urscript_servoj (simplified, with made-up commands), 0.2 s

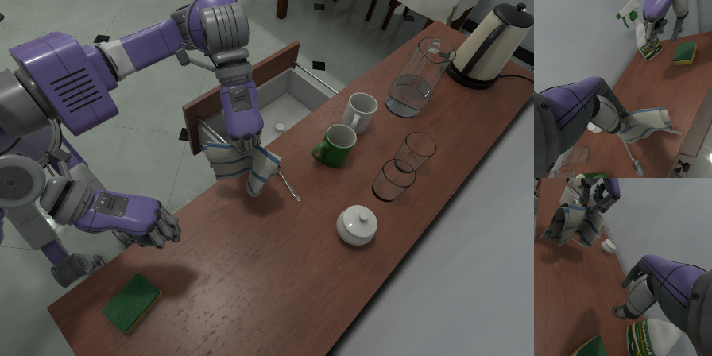R joints 142 16 -83 112 -118 69 -128, 489 133 1009, 31 5 -95, 62 74 25, 27, tips 15 17 124, 15 76 125, 7 44 74, -10 40 66. L joints -30 92 99 113 100 -81 -3, 451 361 1030, 8 8 -99, -87 48 -3, 0, tips 12 -35 124, 17 -49 125, 6 -45 63, -10 -43 56. Torso joints 281. Camera 728 101 1545, -32 41 -85, 70 71 8
right: servoj([2.4760, 0.2851, -1.4494, 1.9590, -2.0594, 1.2100, -2.2271])
right: rq_move(182)
right: set_thumb([0.015, 0.017, 0.124])
right: set_index([0.015, 0.076, 0.125])
right: set_middle([0.007, 0.044, 0.074])
right: set_ring([-0.010, 0.040, 0.066])
left: servoj([-0.5213, 1.6040, 1.7298, 1.9701, 1.7532, -1.4217, -0.0495])
left: rq_move(255)
left: set_thumb([0.012, -0.035, 0.124])
left: set_index([0.017, -0.049, 0.125])
left: set_middle([0.006, -0.045, 0.063])
left: set_ring([-0.010, -0.043, 0.056])
set_torso([0.281])

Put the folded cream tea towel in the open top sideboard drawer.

right: servoj([2.5229, 0.2522, -1.4480, 1.9301, -2.0269, 1.1870, -2.3766])
right: set_thumb([0.015, 0.018, 0.124])
right: set_middle([0.007, 0.043, 0.074])
left: servoj([-0.5543, 1.6792, 1.7308, 1.8795, 1.8353, -1.4034, -0.2250])
left: set_thumb([0.017, -0.051, 0.119])
left: set_index([0.020, -0.034, 0.119])
left: set_middle([0.007, -0.045, 0.062])
left: set_ring([-0.010, -0.042, 0.056])
